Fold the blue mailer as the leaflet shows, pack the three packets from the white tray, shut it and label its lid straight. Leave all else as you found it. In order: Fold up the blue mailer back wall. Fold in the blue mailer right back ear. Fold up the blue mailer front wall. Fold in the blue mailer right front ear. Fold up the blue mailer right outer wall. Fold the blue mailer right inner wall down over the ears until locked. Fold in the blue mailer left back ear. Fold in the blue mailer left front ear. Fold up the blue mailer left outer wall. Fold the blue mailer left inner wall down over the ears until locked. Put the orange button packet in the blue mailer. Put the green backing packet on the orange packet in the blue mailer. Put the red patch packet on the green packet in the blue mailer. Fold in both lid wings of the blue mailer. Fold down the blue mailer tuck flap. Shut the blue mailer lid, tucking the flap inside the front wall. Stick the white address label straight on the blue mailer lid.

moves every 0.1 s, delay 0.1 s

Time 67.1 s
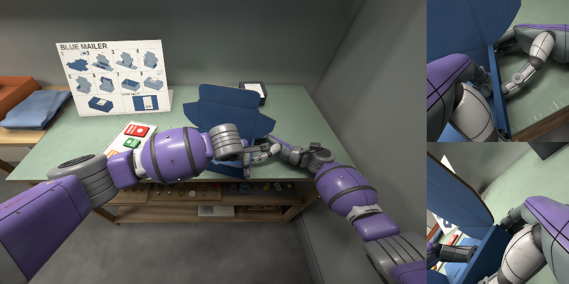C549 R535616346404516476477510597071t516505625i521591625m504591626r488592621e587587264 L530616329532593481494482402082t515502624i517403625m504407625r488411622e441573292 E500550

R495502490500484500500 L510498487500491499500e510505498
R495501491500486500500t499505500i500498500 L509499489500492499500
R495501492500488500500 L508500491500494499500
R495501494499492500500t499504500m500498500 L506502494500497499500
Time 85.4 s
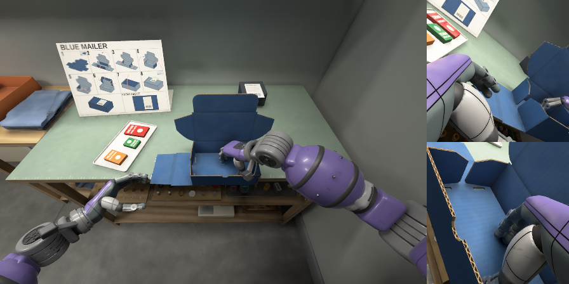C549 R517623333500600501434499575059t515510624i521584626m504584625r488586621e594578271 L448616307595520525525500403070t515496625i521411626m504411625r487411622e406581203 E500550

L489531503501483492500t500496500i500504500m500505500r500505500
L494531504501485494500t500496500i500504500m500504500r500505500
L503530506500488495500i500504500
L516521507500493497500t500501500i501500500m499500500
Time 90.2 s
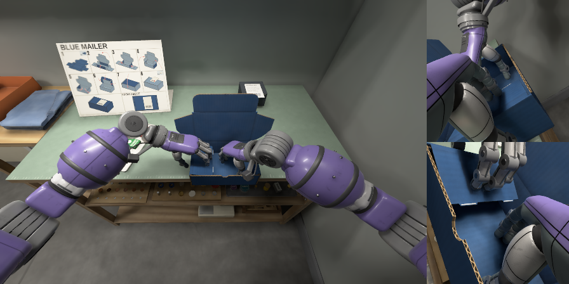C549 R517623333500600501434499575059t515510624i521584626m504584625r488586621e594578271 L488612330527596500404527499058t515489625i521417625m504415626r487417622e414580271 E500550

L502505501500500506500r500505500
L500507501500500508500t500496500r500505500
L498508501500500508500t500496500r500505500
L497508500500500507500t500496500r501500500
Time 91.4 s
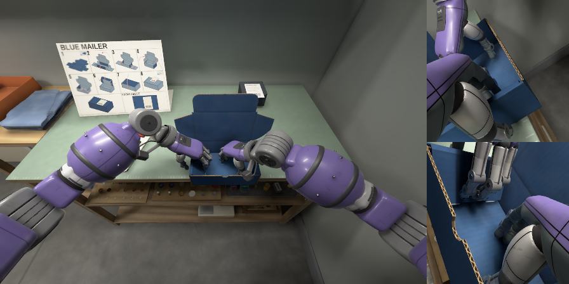C549 R517623333500600501434499575059t515510624i521585626m504584625r488586621e594578271 L485618330500600501400500499044t515475625i521417625m504415626r487420621e415577276 E500550

L497503500499500505500t500496500r500501500
L497502501499500503500t500496500r500501500
L497501501500500502500t500496500r500501500
L497500501t500496500r500501500
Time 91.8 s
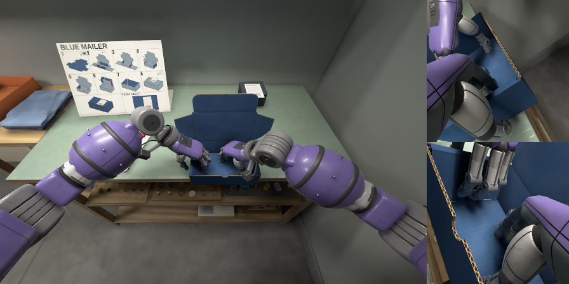C549 R517623333500600501434499575059t515510624i521585626m504584625r488586621e594578271 L483618330494600500400494499039t515470625i521417625m504415626r487420621e415577277 E500550

Lt500497500r500501500
L498499501t500496500r500501500
L498499501t500496500r500501500
L497499501t500496500r500501500
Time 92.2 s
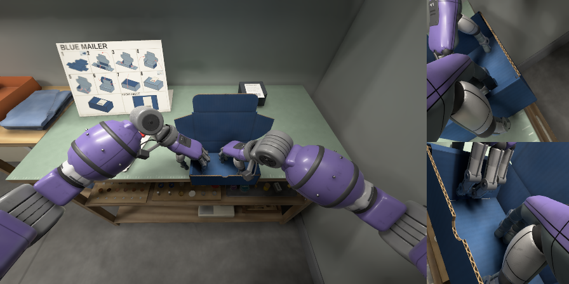C549 R517623333500600501434499575059t515510624i521585626m504584625r488586621e594578271 L483618330494600500400494499035t515466625i521416625m504415626r487418622e415576277 E500550

L497499501t500496499r500501500
L498498500t500496499i500501500r500501500
L498498500r500501500
L498499501t500498500i500501500
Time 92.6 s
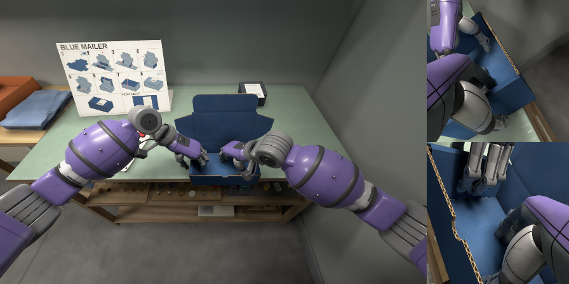C549 R517623333500600501434499575059t515510624i521585626m504584625r488586621e594578271 L482617330494600500400494499031t515461624i521416625m504415626r487417622e414576276 E500550

L498499501r500501500
L498499501i500501500r500501500
Lt500499500i500501500r501500500
Lt499498500i500501500
L499500501i500501500m500501499
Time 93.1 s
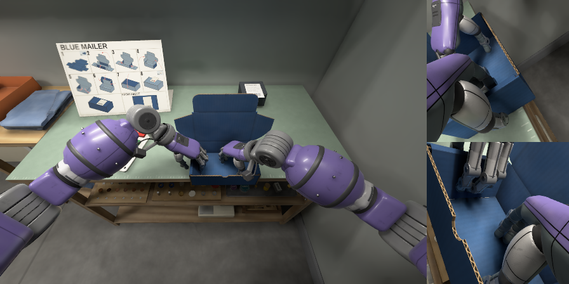C549 R517623333500600501434499575059t515510624i521585626m504584625r488587621e594578271 L481617330494600500400494499030t515459624i521414625m504414626r488416622e414576276 E500550

Li500501500
Lt500498500i500501500r500500499
Lt501500499i500502500
Lt502490496i500508500m500504500r500502500
Lt503480490i499515499m500508499r500503500
Lt503475487i499519498m500510499r500505500
Lt502481490r500505500
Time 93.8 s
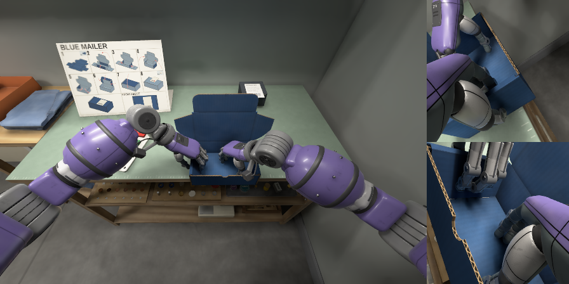C549 R517623333500600501434499575059t515510624i521585626m504584625r488586621e594578271 L481617330494600500400494499018t516450621i521417625m504417625r488417621e414576276 E500550

hold
L499500501m500508499r500504500
L498499501i500517498
hold
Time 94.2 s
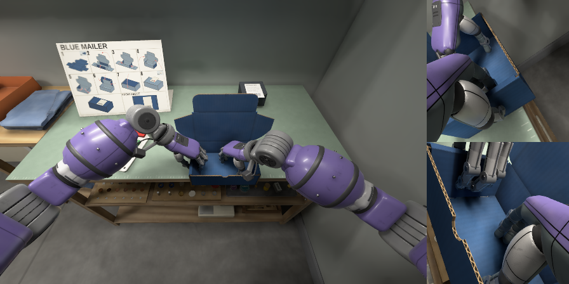C549 R517623333500600501434499575059t515510624i521585626m504584625r488586621e594578271 L481617330494600500400494499017t516450621i521418625m504417625r488418622e413576276 E500550

L497499501e496496501
L497498501
hold
hold
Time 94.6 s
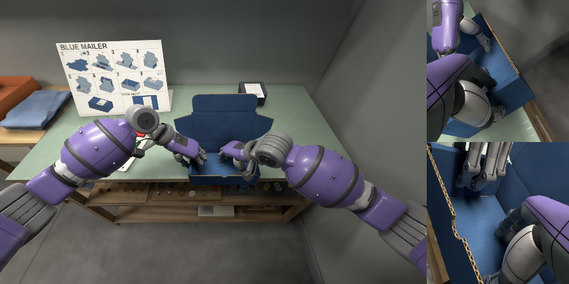C549 R517623333499600501434499575059t515511624i521585626m504585625r488586621e594578271 L480617330494600500400494499017t516450621i521418625m504417625r488419622e413575276 E500550

hold
hold
Lt502482490m500508499r500504499
hold
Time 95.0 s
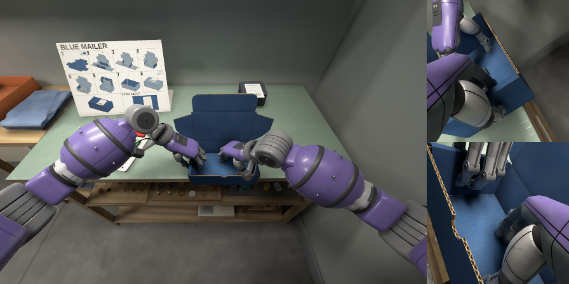C549 R517623333499600501434499575059t515511624i521585626m504585625r488587621e594578271 L480617330494600500400494499015t516449620i521420625m504419625r488420622e413575276 E500550

hold
hold
Lt502481490i499515497r500504500
hold
